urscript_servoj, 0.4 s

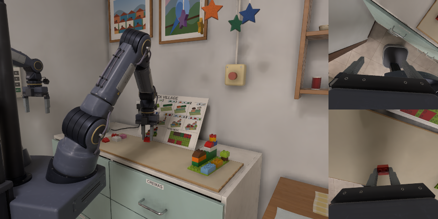R joints 10 25 0 104 -26 50 11, 443 -299 81, 0 0 -100, -8 -100 0, 30. L joints -18 2 -15 111 -21 70 11, 358 260 212, 0 0 -100, 0 -100 0, 110. Torso joints 536. Base. Camera -544 -595 400, 96 21 -17, 21 -98 0
servoj([0.1659, 0.4439, -0.0074, 1.8165, -0.4480, 0.8660, 0.1922]) # right
rq_move(184) # right
servoj([-0.3074, 0.0294, -0.2565, 1.9420, -0.3658, 1.2139, 0.1875]) # left
rq_move(0) # left
set_torso([0.536])
set_base([0.000, 0.000, 0.0000])

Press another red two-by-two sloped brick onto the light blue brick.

servoj([0.3836, 0.2760, -0.0895, 1.8640, -0.3777, 0.8787, -0.0122]) # right
rq_move(254) # right
servoj([-0.3077, 0.0304, -0.2563, 1.9414, -0.3666, 1.2134, 0.1885]) # left
